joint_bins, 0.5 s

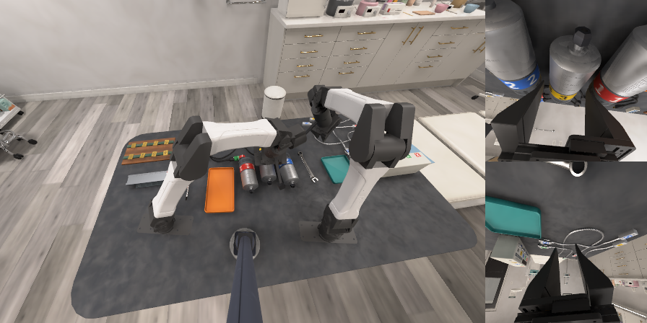R joints 6 19 92 57 125 53, 445 -330 91, 23 -55 -80, 80 58 -16, 32. L joints 63 36 71 62 118 67, 310 -86 63, 50 7 -86, -13 99 0, 75. Camera -88 3 635, 58 3 -81, 5 -100 0

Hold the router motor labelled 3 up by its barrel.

128 128 128 128 128 128 109 128 133 149 100 128 127 255
